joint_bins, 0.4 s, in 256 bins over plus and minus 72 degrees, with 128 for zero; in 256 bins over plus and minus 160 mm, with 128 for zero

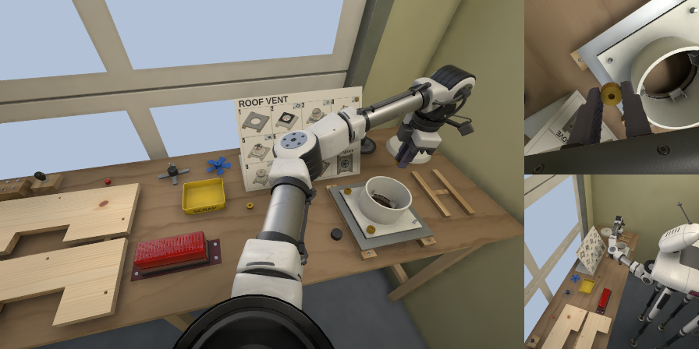R joints 13 88 72 68 -81 -106 -157, 683 -448 160, 1 0 -100, -98 21 -1, 21. Torso joints 663. Base. Camera 249 -8 605, 68 -6 -73, -9 -100 0

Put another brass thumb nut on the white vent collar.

130 126 129 125 129 129 125 25 128 128 128 128
